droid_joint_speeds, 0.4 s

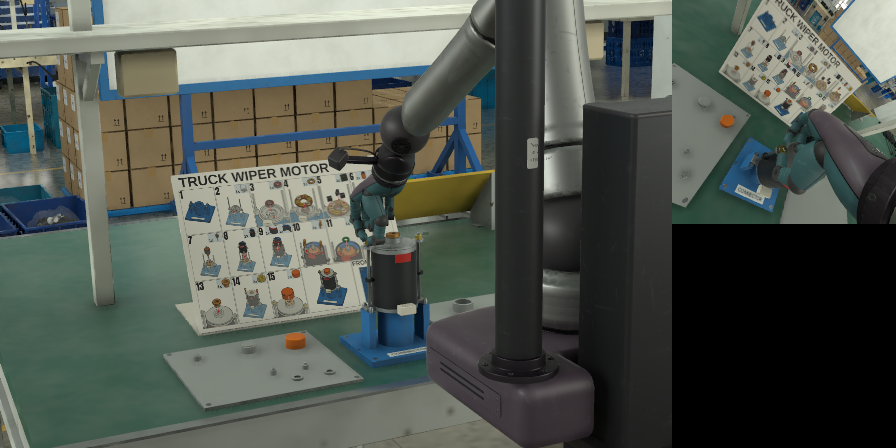R joints 16 25 28 111 -60 17 59, 561 62 181, 1 -1 -100, 100 1 1, 6, tips 18 31 107, 18 62 108, 6 43 74, -10 40 66, -22 39 59. Torso joints 695. Base. Camera -1074 771 662, 90 -36 -24, -38 -93 -3

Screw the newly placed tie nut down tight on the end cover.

[1.18, 0.79, 1.39, -0.20, 0.31, 0.36, -1.92, 0.94, 0.000, 0.000, 0.000, 0.000, 0.000, 0.000, 0.000, 0.000, 0.000, 0.000, 0.000, 0.000, 0.000, 0.000, 0.000, 0.000, 0.000, 0.000, 0.000]
